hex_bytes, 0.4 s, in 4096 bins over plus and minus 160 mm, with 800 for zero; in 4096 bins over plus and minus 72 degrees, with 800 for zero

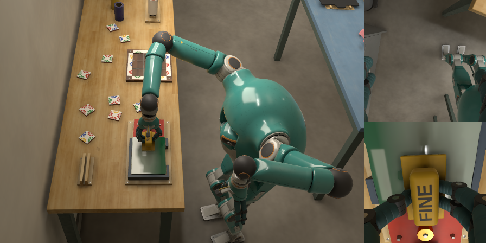R -50 1445 1095, -1 100 -1, -100 -1 -6, 25, tips 0 -22 145, 12 21 146, -12 21 146. L 266 1277 696, 0 100 0, -31 0 95, 126, tips 0 75 145, 12 -74 147, -12 -74 147. Base. Camera 1518, 5 77 64, 100 -7 0

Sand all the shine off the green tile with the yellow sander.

D7A7F87FE800800800EAD8008008008008008008008008008008008008008008000008008008008008008008008008007FF7FC7FF
